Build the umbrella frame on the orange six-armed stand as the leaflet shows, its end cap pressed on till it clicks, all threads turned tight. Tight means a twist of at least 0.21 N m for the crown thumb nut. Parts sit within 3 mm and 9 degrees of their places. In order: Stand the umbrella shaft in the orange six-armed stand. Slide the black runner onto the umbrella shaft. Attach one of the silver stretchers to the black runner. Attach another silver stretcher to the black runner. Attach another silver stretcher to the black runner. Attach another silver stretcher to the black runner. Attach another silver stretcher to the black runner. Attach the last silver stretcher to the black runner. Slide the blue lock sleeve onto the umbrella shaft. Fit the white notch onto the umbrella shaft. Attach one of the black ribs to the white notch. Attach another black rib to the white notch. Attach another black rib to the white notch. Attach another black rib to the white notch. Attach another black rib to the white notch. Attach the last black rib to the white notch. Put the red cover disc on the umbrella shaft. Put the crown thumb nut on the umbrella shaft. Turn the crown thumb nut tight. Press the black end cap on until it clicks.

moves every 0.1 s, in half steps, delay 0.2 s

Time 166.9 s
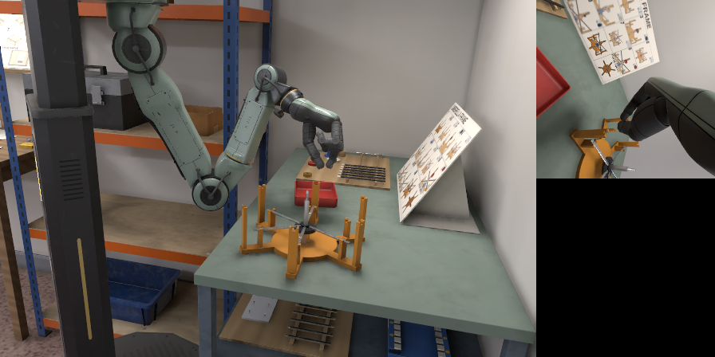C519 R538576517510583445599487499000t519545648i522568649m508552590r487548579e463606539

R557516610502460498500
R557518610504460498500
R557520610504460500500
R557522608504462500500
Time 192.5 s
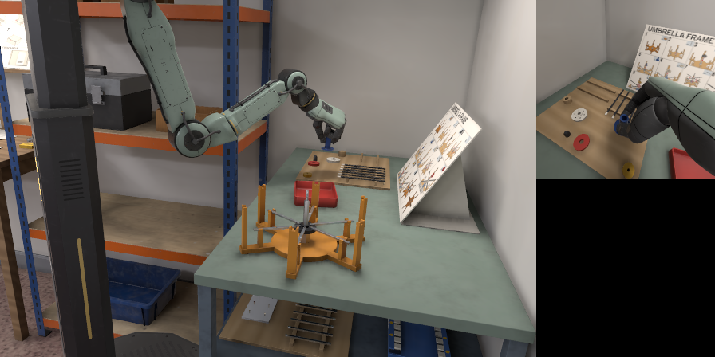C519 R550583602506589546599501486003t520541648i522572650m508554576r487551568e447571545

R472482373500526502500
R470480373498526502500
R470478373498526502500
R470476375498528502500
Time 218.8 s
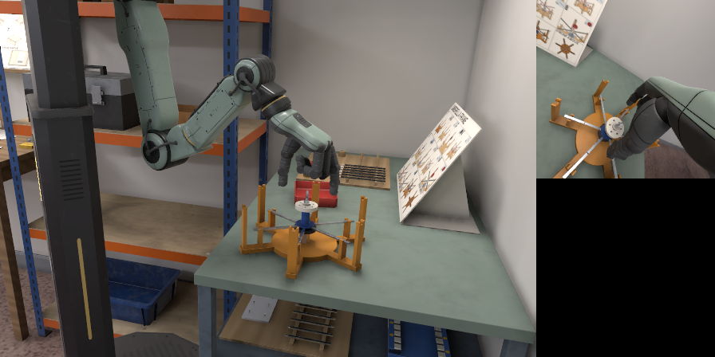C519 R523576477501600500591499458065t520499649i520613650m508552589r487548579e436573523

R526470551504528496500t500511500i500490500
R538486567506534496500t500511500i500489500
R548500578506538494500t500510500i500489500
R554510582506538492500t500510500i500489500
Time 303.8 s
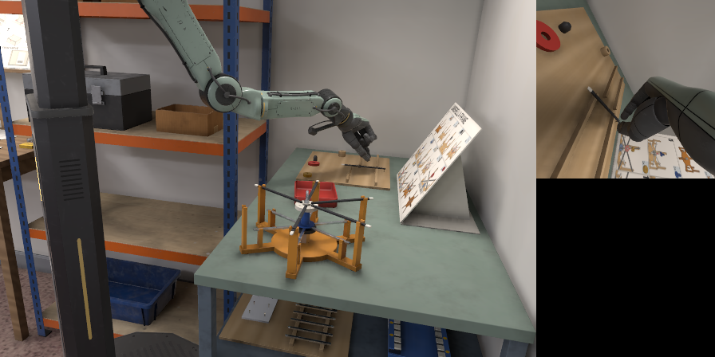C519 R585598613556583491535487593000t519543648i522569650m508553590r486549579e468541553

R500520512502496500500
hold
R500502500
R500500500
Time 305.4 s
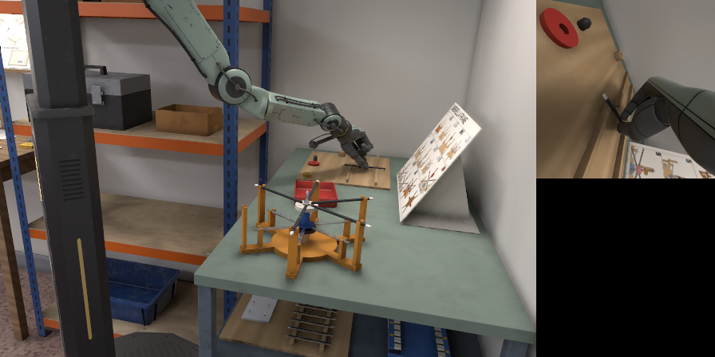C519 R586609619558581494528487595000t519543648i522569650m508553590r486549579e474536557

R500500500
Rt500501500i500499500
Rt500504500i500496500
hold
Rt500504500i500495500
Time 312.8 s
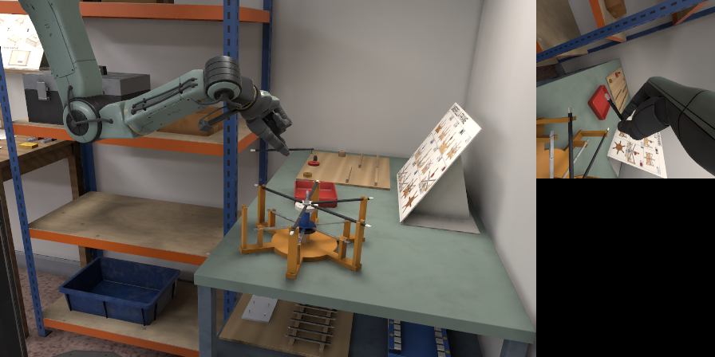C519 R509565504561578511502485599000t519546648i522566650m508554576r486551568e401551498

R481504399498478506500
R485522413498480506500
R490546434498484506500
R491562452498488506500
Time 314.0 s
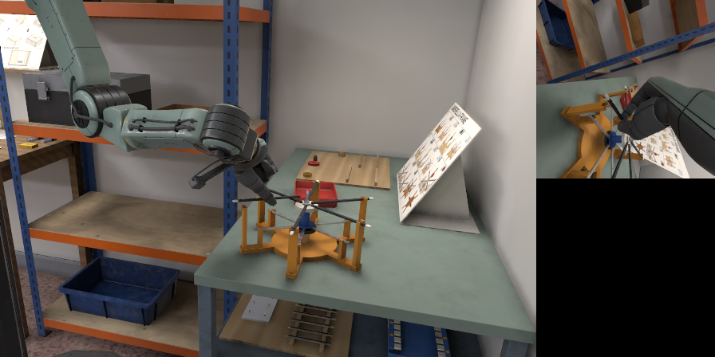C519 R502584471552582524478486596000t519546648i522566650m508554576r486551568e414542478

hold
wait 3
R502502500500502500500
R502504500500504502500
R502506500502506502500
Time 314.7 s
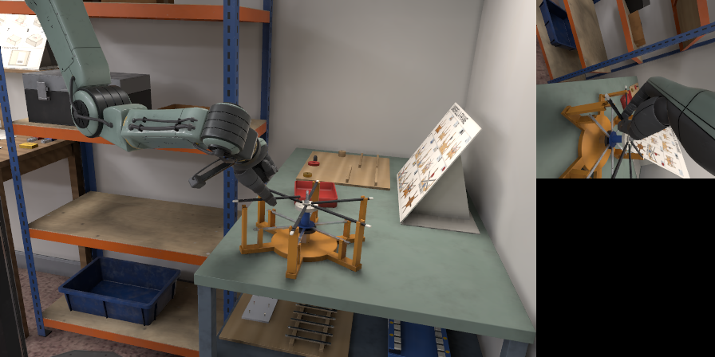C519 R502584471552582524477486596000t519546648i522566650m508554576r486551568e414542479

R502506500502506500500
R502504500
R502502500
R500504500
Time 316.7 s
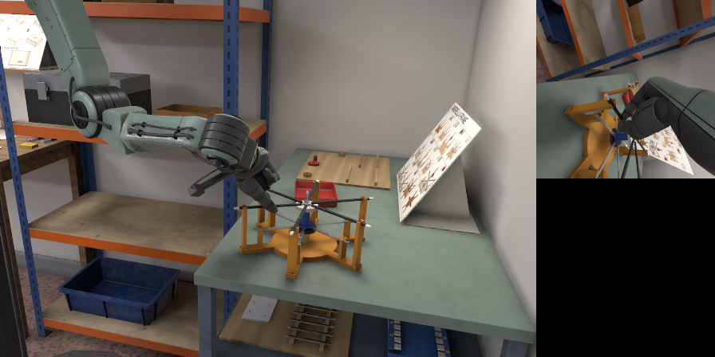C519 R503588471552582522482485597000t519546648i522566650m508554576r486551568e413543479

hold
Rt501506498i501495498
Rt499500500i500499500
Rt500499500i500501500
hold
Rt501499500i500501500
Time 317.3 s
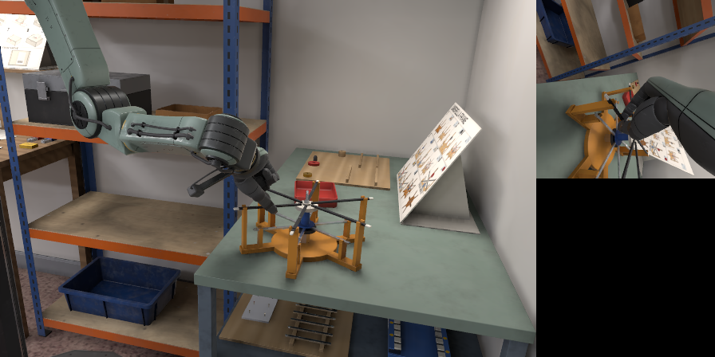C519 R503588470552582522482485597000t519545648i522567650m508554576r486551568e413543479

Ri500501500
Rt500497500i499503500
Rt500498500
Ri500502500m500499502r500499502
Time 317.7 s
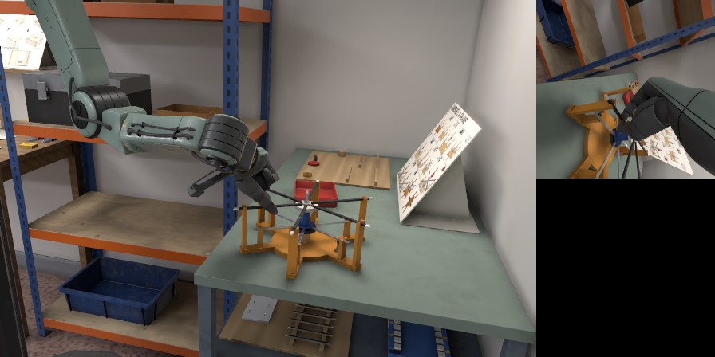C519 R503588470552582522482485597000t519543649i522568650m508554576r486551568e413543479

Ri500501500m500501505r500498506
Ri500501500m500500506r500499506
Rt501499500m500497507r500499507
Rm500497506r500499506
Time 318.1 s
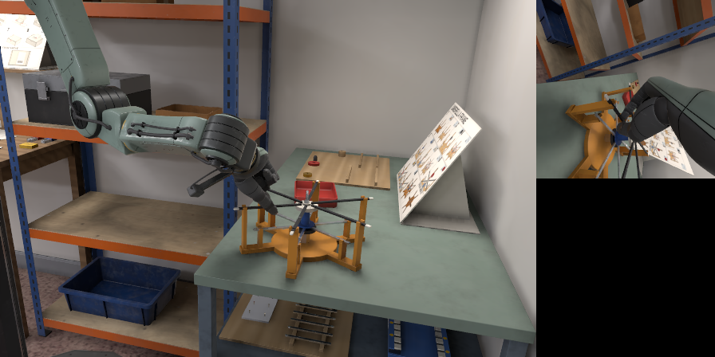C519 R503588470552582522482485597002t519542648i522571650m508554579r486550572e413543479

Rt500499500m500500506r500499505
hold
Rt500498501i500503501m500501502
Rt499487503i498516503m500500501
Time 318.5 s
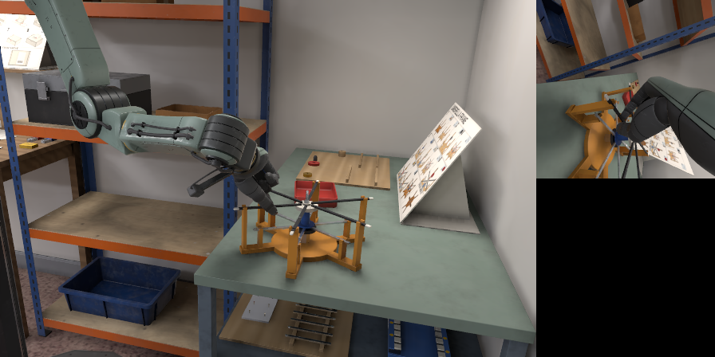C519 R503588470552582522482485597002t520541648i521571650m508552587r486549579e413543479

Rt500469503i498535502
Rt500457500i498542499m500500501
Rt501460496i500536495
hold
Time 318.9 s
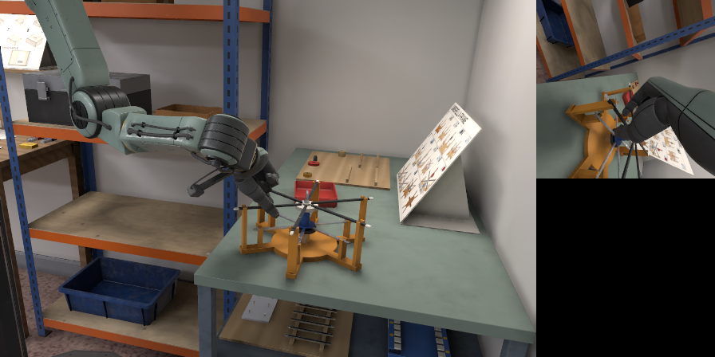C519 R503588470552582522482485597037t519519652i519597653m508553589r486549579e413543479

hold
hold
hold
hold
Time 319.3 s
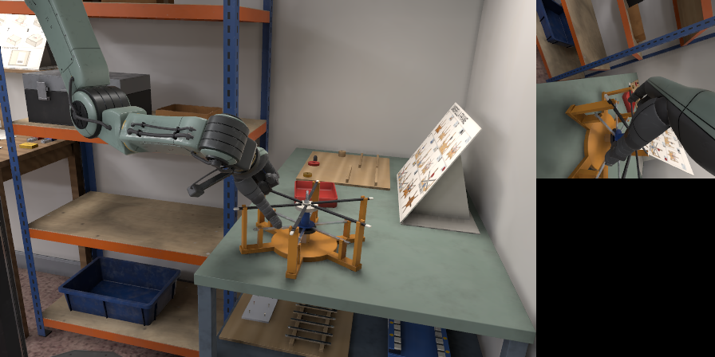C519 R503588470552582522482485597082t520488648i520625648m508553589r486549579e413543479

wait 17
R500480500t500503501i500491502
R502460504t500506501i500488502
R503458520498502502500t500509501i500486501
R507466540496504504500t500510500i500489500
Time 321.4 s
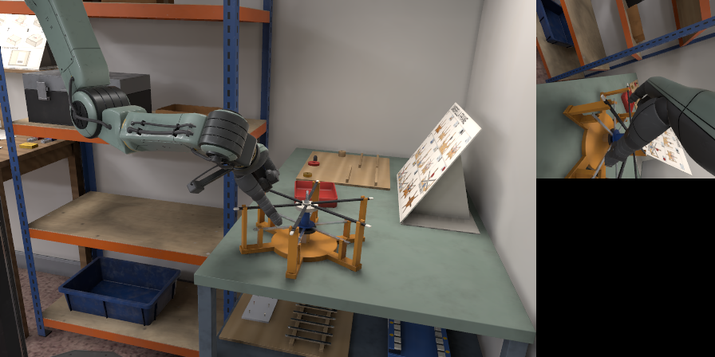C519 R503585470552582522482486597079t520489648i520620650m508553589r486549579e413543479

R512472568496508508500t500510500i500490500
R517474595494514510500t500510500i500490495
R519478613494516514500t499511500i500490489
R518484623496518516500t500510497i501490485
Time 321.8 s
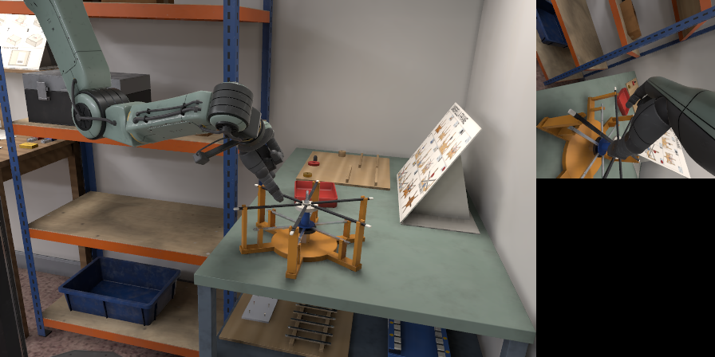C519 R505577485549586515489489599055t520503649i520602649m508553589r486549579e412546487

R518488625496520516500t500511490i501493488
R518490625497520518500t502510484i502496492
R518492625499522520500t502509483i501498495
R518494625501522520500t501504491
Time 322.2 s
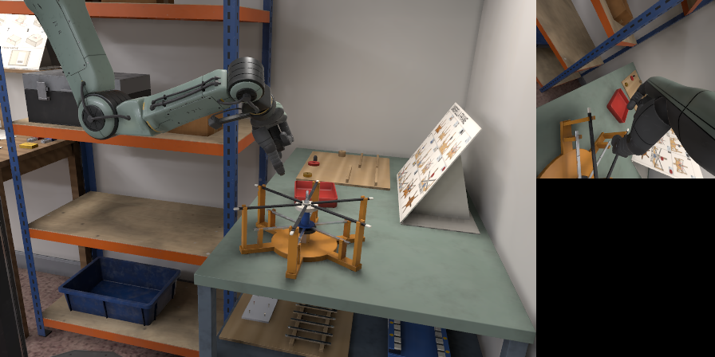C519 R509574512538593505505493600034t521518639i521590633m508553589r486549579e411547498

R518498625503522520500t499501500i500499500
R518498623503524520500t500505501i501494499m500500498r500500498
R520496621503524520500t500502498i500499500m499500500r500500501
R520498619505524520500t500503498i500498499r501500500
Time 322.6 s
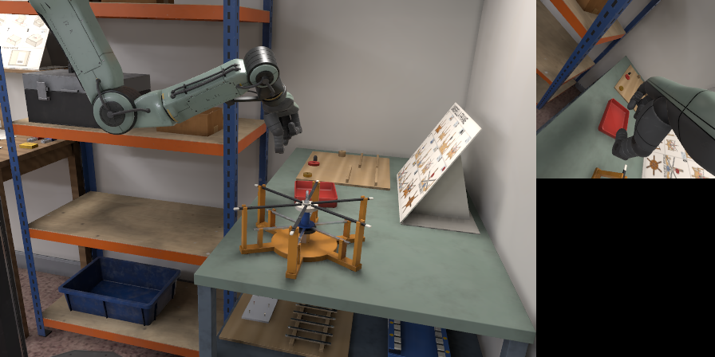C519 R513574539522597500524495597028t521523632i522588630m508553589r486549579e416546507

R523496609507522518500t500498498i499503501m500500501r500500501
R523494597508520516500
R520494579506516514500i500502500
R518496563506512512500
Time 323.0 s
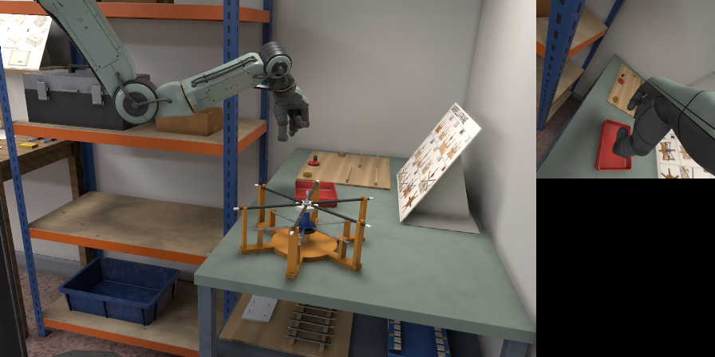C519 R517573561509600501539496592027t521525629i522587630m508553589r487549579e423542515

R515500546504510508500
R513502532502508504500
R506502516
R502500504
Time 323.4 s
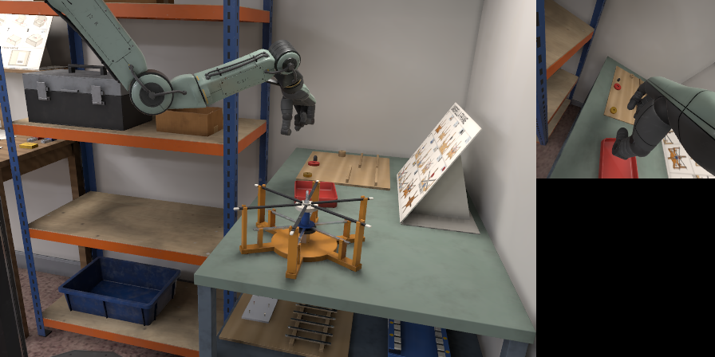C519 R520573574500600503548498588028t522523629i522589630m508553589r486549579e429538521

R500500500502500500500
hold
R500500498
B509500493
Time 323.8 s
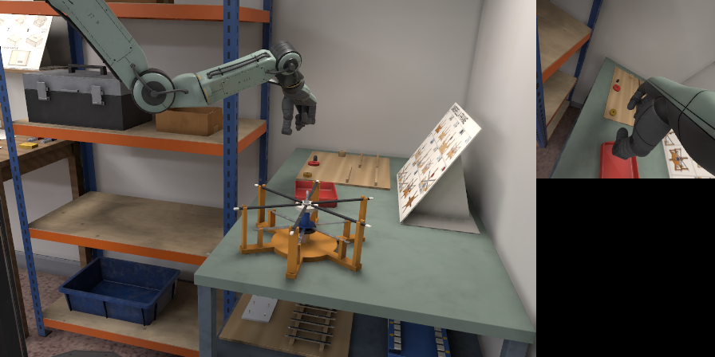C519 R521573575500600504549497587028t522523629i522589630m508553589r486549579e430537522

B522500482
B531499474
B530499474
R506504500 B522500483
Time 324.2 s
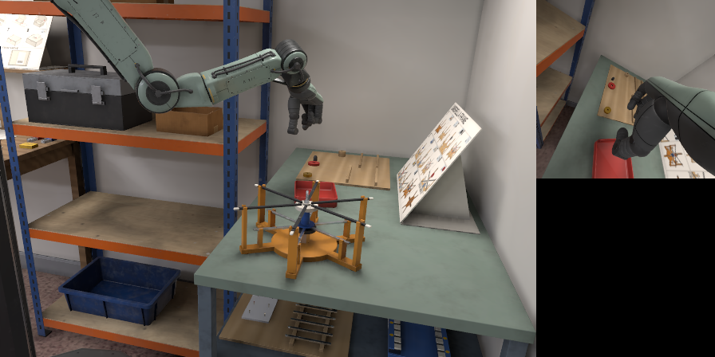C519 R531572571501600504553497585028t522523629i522589630m508553589r486549579e438537522

B511500496
B513500505
B525500512
B537501517
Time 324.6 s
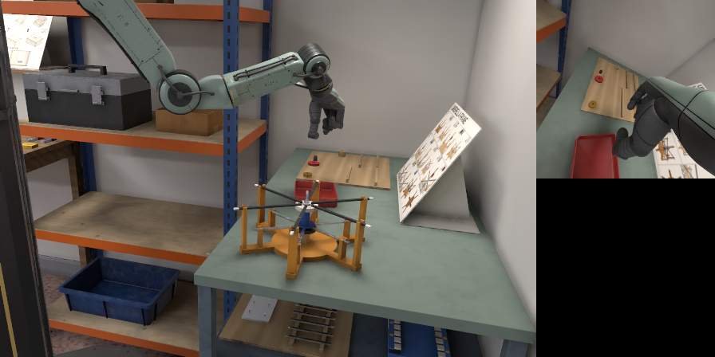C519 R540573569500600504555497583028t522523629i522589630m508553589r486549579e445537523

B542501519
B541501517
B531500512
B517500507
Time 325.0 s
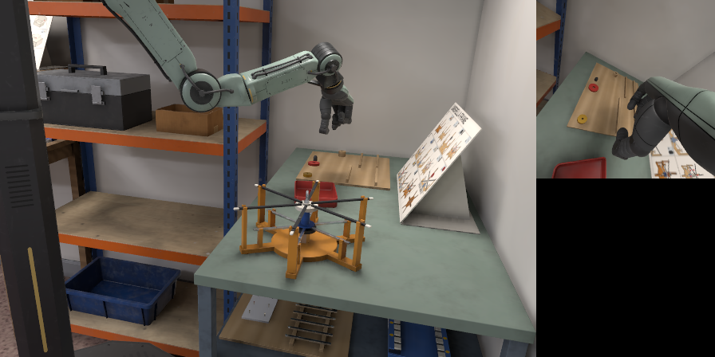C519 R554574588499600503550497586028t521523629i522589630m508553589r486549579e460537536

hold
hold
hold
hold
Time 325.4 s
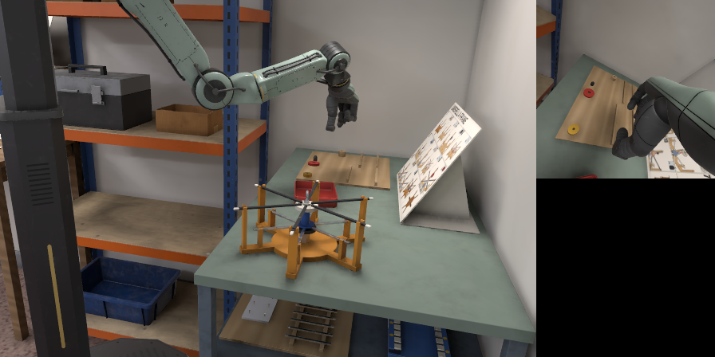C519 R555573591500600504549497587028t522523629i522589630m508553589r486549579e464537539

hold
hold
hold
hold
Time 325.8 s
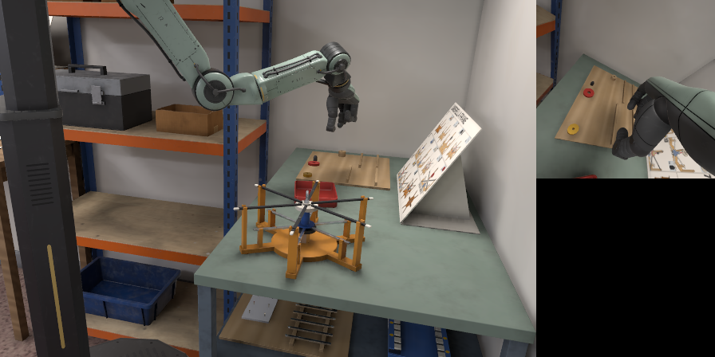C519 R555573591500600504549497587028t522523629i522589630m508553589r486549579e464537539

hold
R500502504
R493512520498506500500
R487526540498514500500
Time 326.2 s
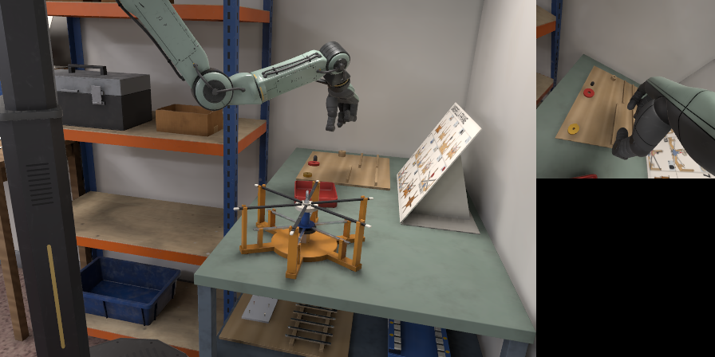C519 R555573591500600504549497587028t522523629i522589630m508553589r486549579e464537539

R482544563498520500500
R479560581498522500500
R477572593498522500500
R475574597498520498500
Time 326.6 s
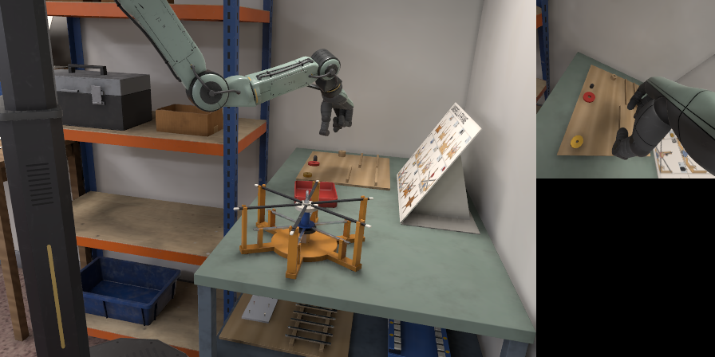C519 R551582604499600502561499579028t522523629i522589630m508553589r486549579e459539544

R475568593498518498500
R475560583500516498500
R478552569500512498500
R482546551500508498500
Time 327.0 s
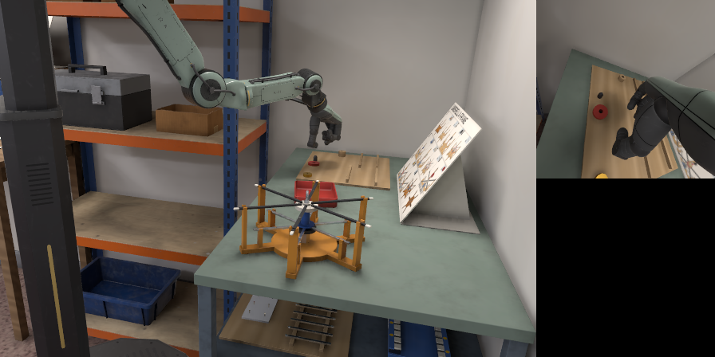C519 R547598625499600500571501570028t522523629i522589630m508553589r486549579e456538554

R487540532500506498500
R494532514
R498518506
hold
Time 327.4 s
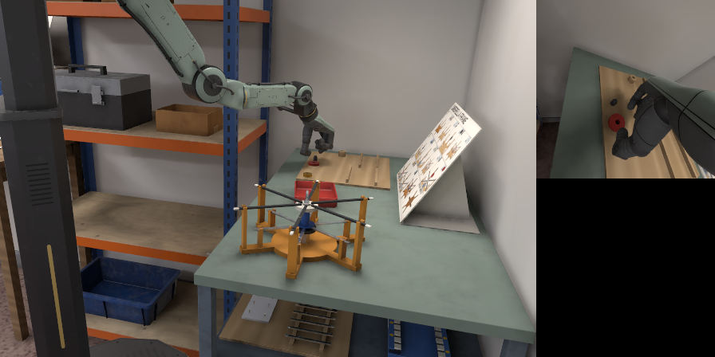C519 R544607632499600500574501567028t522523629i522589630m508553589r486549579e456536559

hold
hold
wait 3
R500514498
R500528498
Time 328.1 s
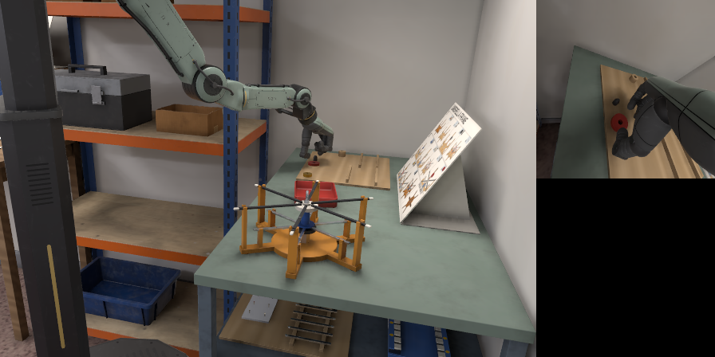C519 R544607633500600500574500567028t522523629i522589630m508553589r486549579e456536559

R500532500
R500526500
R498514500
hold
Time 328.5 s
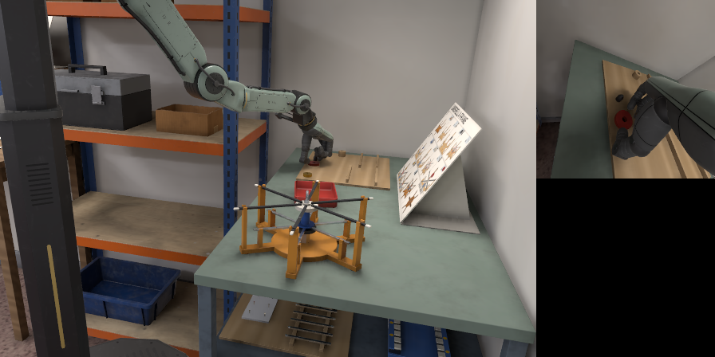C519 R544614632500600500574500567028t522523629i522589630m508553589r486549579e457535559

hold
hold
R502508500t501501500i500499501
R502514500t501504500i501495501
R500510500t500505500i500495501
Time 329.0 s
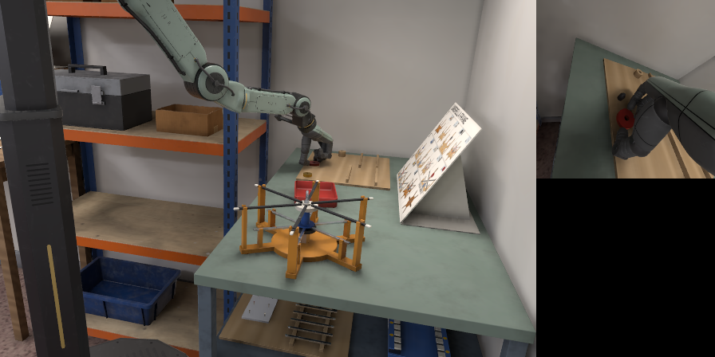C519 R544614632500600500574500567028t522523629i522589630m508553589r486549579e457535559

Rt500505500i500496501
Rt500504500i500496501
R496510496t500501499i500497499
Rt501509496i502489496m500500497r500500498
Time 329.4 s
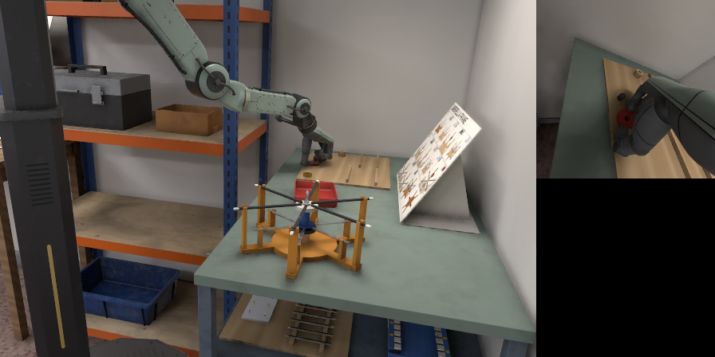C519 R544615633500600501574499567022t522528629i523584630m508553589r486549579e458534560

Rt502517494i503482493m500500496r500500496
R496502498t502520494i503481493
R498494498t502520493i503481493m500500496r500500497
R500486500t503520493i503482493m500500496r500500497
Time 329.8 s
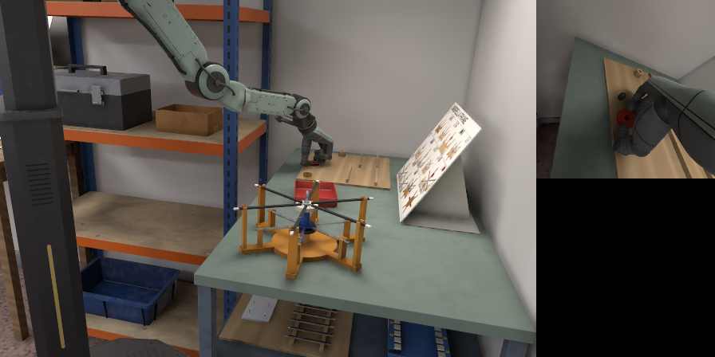C519 R544615633500600500574500567020t522529628i523582629m508553587r486549577e458534560

R500476500t503518493i503485494m500500496r500500497
R498472500t503516494i502487496m500500496r500501497
R498474498t503514494i502488496m500500496r500501497
R500480500t502512495i501489497r500501497
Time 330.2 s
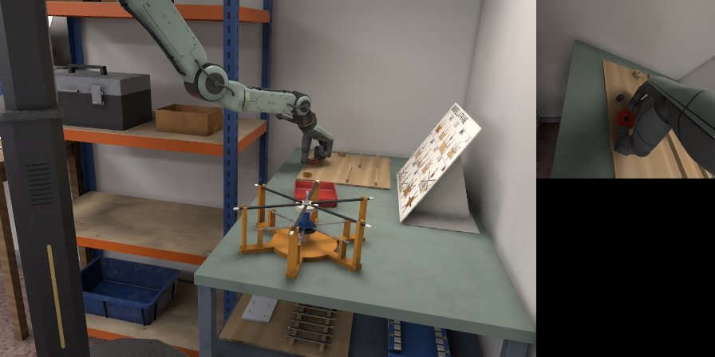C519 R544611632500600500574500567019t521529630i523581629m508553581r486549573e456535559

R502486500t502511496i501490497m500501497r500501497
R502494500500500500500t502510496i501491497
R500498500t502509496i501492497m500501498r500501498
Rr500501499
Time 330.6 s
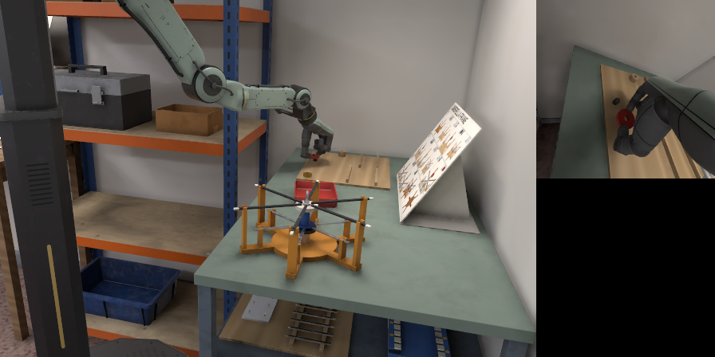C519 R544607632500600500574500567020t522529629i523582630m508553577r486550569e456536558

Rt501508497i501493498r500501499
R500498496
R501492478500504500500
R499486454500508500500
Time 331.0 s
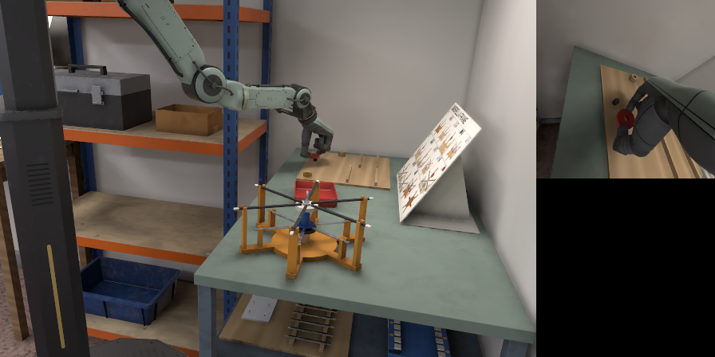C519 R544607632500600500574500567020t523529629i523582630m508554576r486551567e456536558

R494482422498514502500t500509497i501492498
R493478398498520502500
R492476386498522502500t500508497i501493498
R490476378496524502500
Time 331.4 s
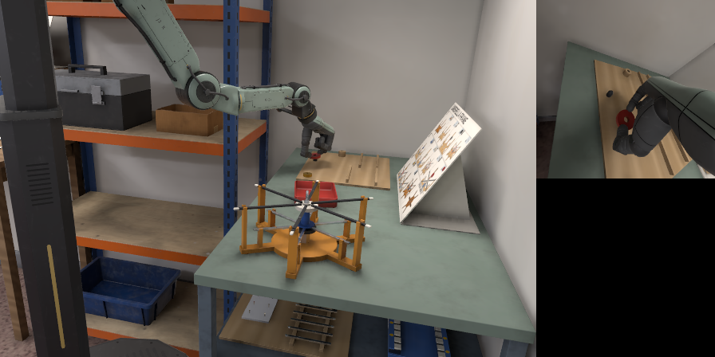C519 R543604619500600500580500560020t523529629i523581630m508554576r486552567e448543549

R488478376496526502500t501507497i501494498
R486478376498528502500
R484474377498528502500t501506497i501495498
R482472377496528502500
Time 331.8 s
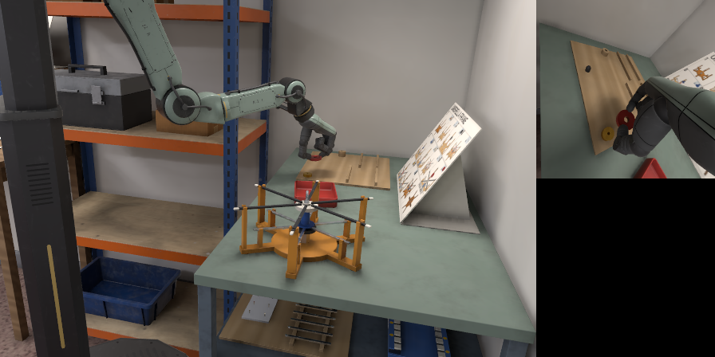C519 R541599596499600499589501546020t522529629i523581630m508554576r486552567e440548539

R480472377496528502500t500506498
R480472377496528502500
R480472377498528502500i501494498
R480470377498528500500t500507497
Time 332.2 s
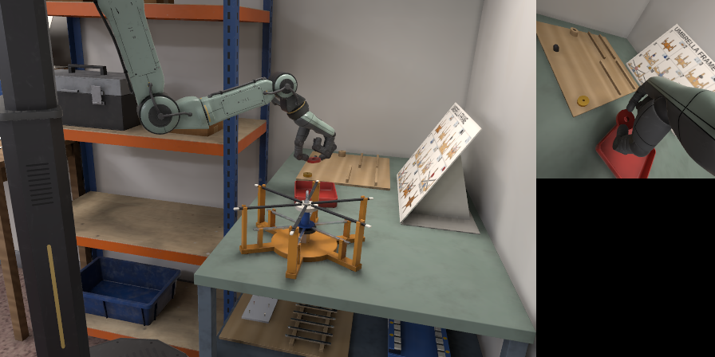C519 R535592565498600499597502524020t523529629i523582630m508554576r486552567e427553529

R480468377496528500500
R482468377496526500500t500506497
R482468377498526500500
R482468377498526500500
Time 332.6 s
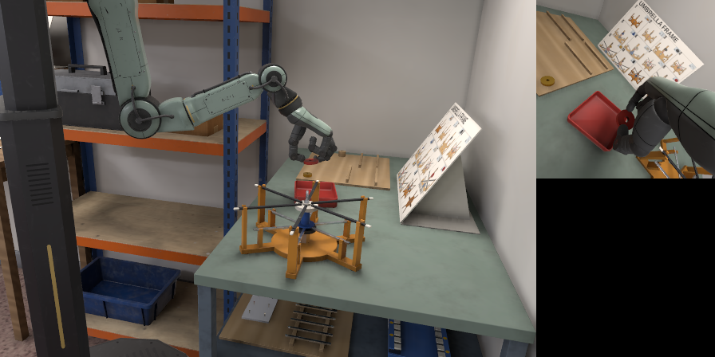C519 R530585538499600499600501503020t522529629i523582630m508554576r486552567e419554525

R484470377498524500500
R486472378500522500500
R488474378500520500500
R490480382498518500500
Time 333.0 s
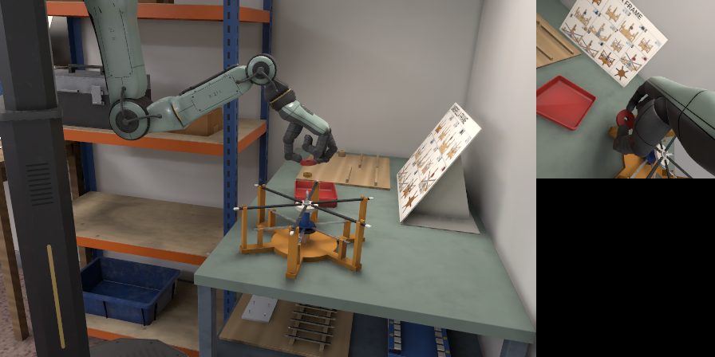C519 R527579514499600499599501486020t522529629i523582630m508554576r486552567e417554523

R491488392498516500500
R493496406498514500500
R496510426498512500500
R498522446500508500500
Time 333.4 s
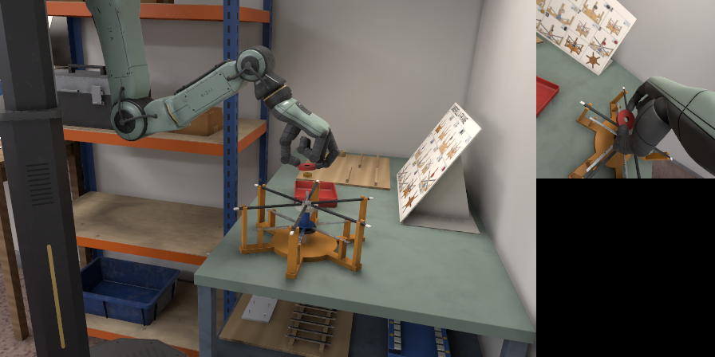C519 R523574489500600501596500473020t522529629i523582630m508554576r486552567e420554519

R499528468
R500530488
R500520498
hold
